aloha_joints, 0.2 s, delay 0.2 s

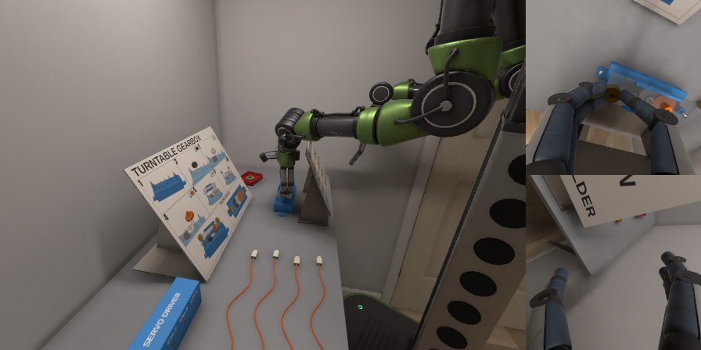R joints -15 -31 119 0 -83 0, 356 -146 172, 68 19 -71, 68 18 71, 126, tips 0 -75 146, 12 74 147, -12 74 147. L joints -3 -15 97 31 -54 126, 400 159 85, 0 1 -100, 72 -70 -1, 16, tips 0 16 145, 12 -17 146, -12 -15 146. Torso joints 827. Base. Camera -22 749 443, 61 -69 -39, -75 -66 1
[-0.049, -0.269, 1.689, 0.548, -0.939, 2.198, 0.12, 0.000, 0.016, 0.145, 0.012, -0.017, 0.146, -0.012, -0.015, 0.146, -0.262, -0.547, 2.085, 0.004, -1.452, -0.001, 1.00, 0.000, -0.075, 0.146, 0.012, 0.074, 0.147, -0.012, 0.074, 0.147, 0.827, 0.000, 0.000, 0.000]

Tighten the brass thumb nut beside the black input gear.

[0.024, -0.130, 1.566, 0.693, -1.525, 1.413, 0.00, 0.000, 0.002, 0.139, 0.012, -0.006, 0.142, -0.012, -0.006, 0.143, -0.262, -0.546, 2.085, 0.004, -1.452, -0.001, 1.00, 0.000, -0.075, 0.146, 0.012, 0.074, 0.147, -0.012, 0.074, 0.147, 0.827, 0.000, 0.000, 0.000]
